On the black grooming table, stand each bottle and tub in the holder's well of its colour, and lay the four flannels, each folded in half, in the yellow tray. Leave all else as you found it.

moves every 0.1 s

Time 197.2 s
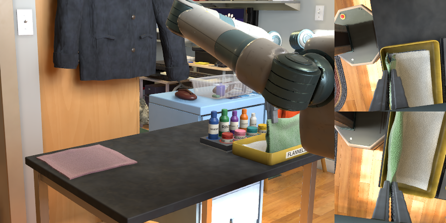C513 R626598657509599489437514576005e704533677 L589598627509599489437514577005e514510589

R491508509 L491508509
R491509510499500500500 L491509510499499500500
R490509510 L491510510
R490510511499500499500 L490511510499500499500
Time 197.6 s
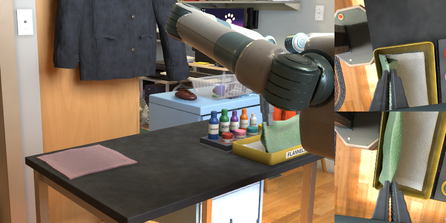C513 R623601661509599488437515576005e701534678 L586601630509599488437515576005e513513590

R490511510499500499500 L490511511499500498500
R490513510498500498500 L490512511498500498500
R490513510498500498500 L490513511498500498500
R491514510497500497500 L491515510497500498500
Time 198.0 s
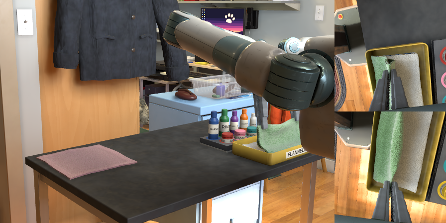C513 R620606665512598486437518576005e697536680 L583605634512598486437518576005e511519591

R491515510497500497500 L491515509497500497500
R491515510497500497500 L491515509497500497500
R491515509497500497500 L490515509497500497500e500519504
R491515510497500497500 L490515509497500497500e502518505
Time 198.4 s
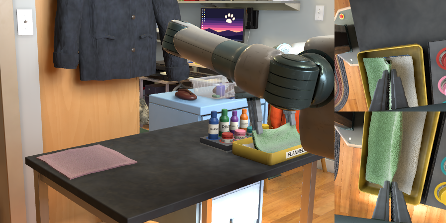C513 R617611669515597482438524575005e692538682 L580611638515597482438524575005e511525592

R491515510497500497500 L491515510497500497500e503517505
R491515510497500497500 L491515510497500497500e503518505
R491514509497500497500 L491515510497500497500e503520505
R491514509497500497500 L491515509497500497500
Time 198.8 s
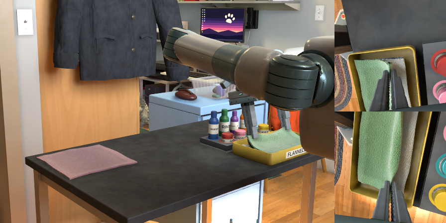C513 R614616673519596478439529574005e686541684 L576616642518596478439529574005e511531593

R492514508497500497500 L491515508497500497500
R493513507497500498500 L493513507497500498500
R494511506497500498500 L494511505497500498500
L497507503
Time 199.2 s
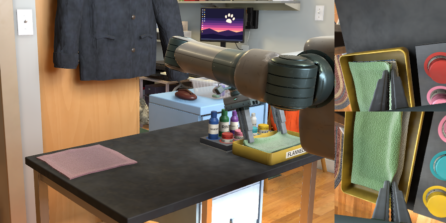C513 R611621675521594474440534573005e681543685 L574621645521594474440534573005e512537594

hold
hold
R500499499
hold
hold
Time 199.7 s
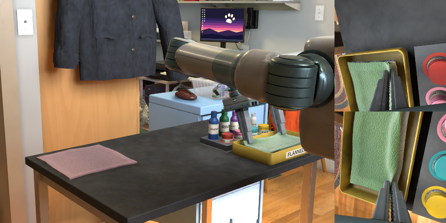C513 R611622676522594474440534572005e680544685 L574622645521594474440534573005e512538594

R500499499500500500514 L500499499500500500514
hold
hold
hold
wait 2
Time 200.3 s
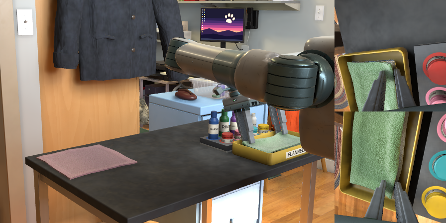C513 R611622676522594473440534572019e680544685 L574622645521594474440534573019e512538594

R497493502 L498493501
R495487505500500500503 L495487504500500499503
R494480506501500500500e493489501 L494480506501500500500
R494475505503501501508 L493476506502500501508
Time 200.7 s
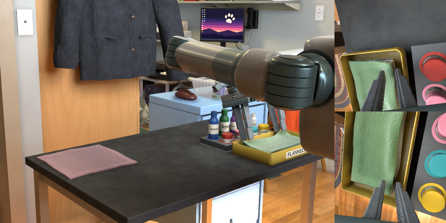C513 R610618677521594474440534572022e679542685 L573618646522594474440534573022e512537594

R496471501506501504500 L496471502506500505500
R498467497509500507509 L498467497509500507509
R500465494511500509500 L500465494511500509500e496460490
R500463493512500510508 L500464493512500510508
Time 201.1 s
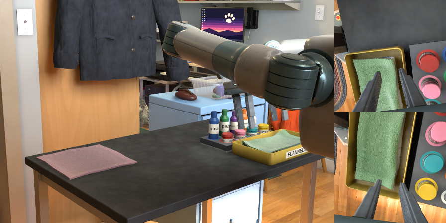C513 R609607677514598484438521576047e684537684 L572607646514598484438521576047e511526592

R500464492512500510500 L499464492512500510500
R499464492511500510505e520483493 L499464492511500510505
R499469493510500508500 L500469493510500508500
R500474494508500506500 L500475494508500506500
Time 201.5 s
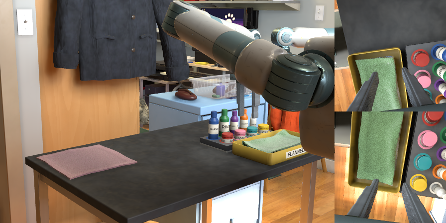C513 R609596675503600497437504577052e691531682 L572596644503600497437504577052e511512588

R500484496505500504500 L500484496505500504500
R500492498
hold
hold
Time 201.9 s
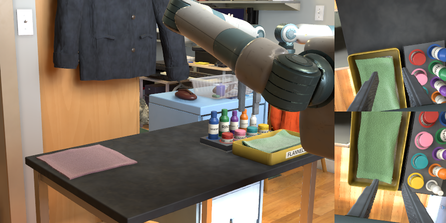C513 R609593675500600500437500578052e693530681 L572593644500600500436500577052e511508587

hold
hold
R492499494 L492499494
R483499490 L483499490e487499490
R470499483 L469500484e476499481
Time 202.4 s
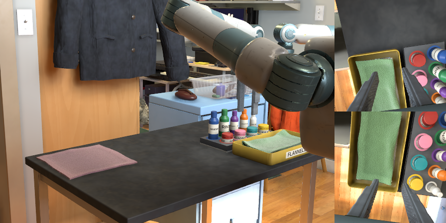C513 R607593674500600500437500577052e691530681 L570593643500600500436500577052e509508585

R459499477 L458500478e468499474
R451500472 L450501473500501500500e462501467
R446500470 L446500471e460503463
R445501469 L444500470e460504460
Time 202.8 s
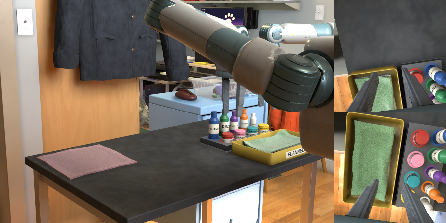C513 R592593666501600500437500577052e674527685 L554593635500600500437500578052e497507574

R444501469500501501500 L443500470e461505458
R444501468 L443501470e463506456
R444501468 L443501470500501500500e466507455
R443501471 L442502472e468508454
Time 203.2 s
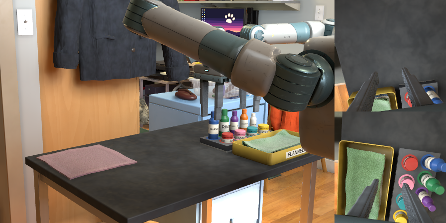C513 R573594656501600500438500578052e652525685 L535594626501600500437500578052e484508559

R442502474 L441503475
R440505480 L440506480
R439508487 L439508487
R439511495500501501500 L438511496
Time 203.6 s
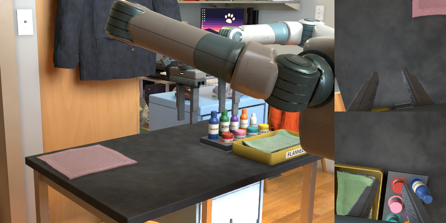C513 R555595649501600500438500578052e630526681 L517595619501600500438500578052e475512545

R439513503 L439513503e489516485
R440515509 L440515508500500501500e493516494
R441516513 L441516512e495517499
R442517515 L441516514e496520503
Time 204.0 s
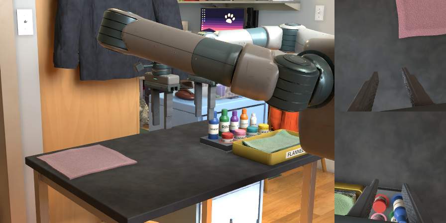C513 R531601651501600499438501579052e613530675 L493601621501600500438501578052e471518540

R442516516 L441516515e498520508
R442517516 L441517515e500519511
R442516517 L442517516
R445516516 L445516515
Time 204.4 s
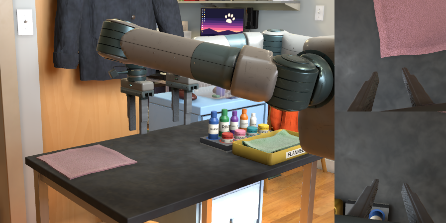C513 R511606656501600499438501579052e596535665 L473607627501600500438501578052e470524543

R450515515 L449514514
R460512512 L459511511
R472508509 L471508509
R485504506 L484503505
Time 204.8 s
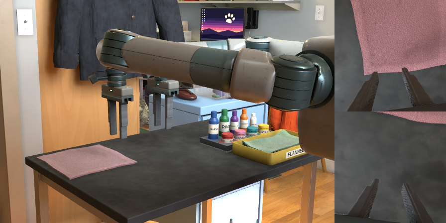C513 R496611660501600499438501579052e581540651 L457612631501600500438501578052e472530547

R494501504
hold
hold
R502499500
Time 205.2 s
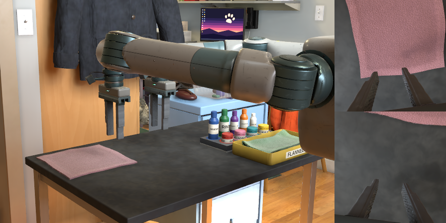C513 R494612661500600500438500579052e579540649 L456612631501600500438500578052e472531548

hold
hold
R502498500500500500500
R504498500 L503498501
hold
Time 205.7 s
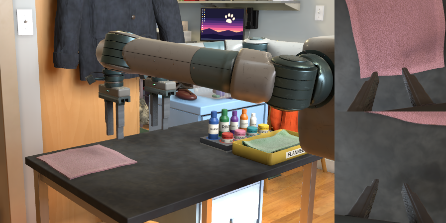C513 R494612661500600500438500579052e579540649 L456612631500600500438500578052e472531548

R504499500
hold
hold
hold
B500502500
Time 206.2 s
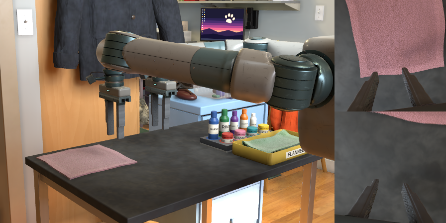C513 R494612661500600500438500579052e579540649 L456612632500600500438500578052e472531548

B502510500
B505523499
L499500499 B507537499
B509548500
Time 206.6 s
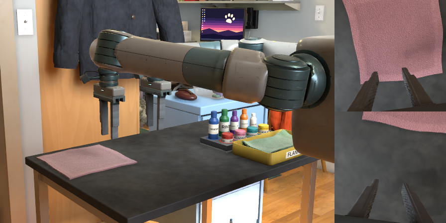C513 R487612658499600500438500579052e571540645 L449611628500600500438500579052e464531544

B510555500
B511557499
B510555499
B509550499
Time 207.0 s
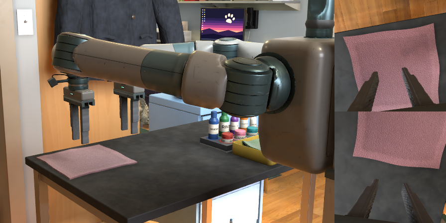C513 R464612645500600500438500579052e549540633 L426612616501600500438500579052e442531532

B508541499
B506528500
B503514500
hold
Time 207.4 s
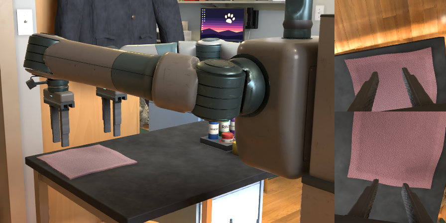C513 R452612639500600500438500579052e538540627 L414612609501600500438500579052e430531526

hold
hold
hold
hold
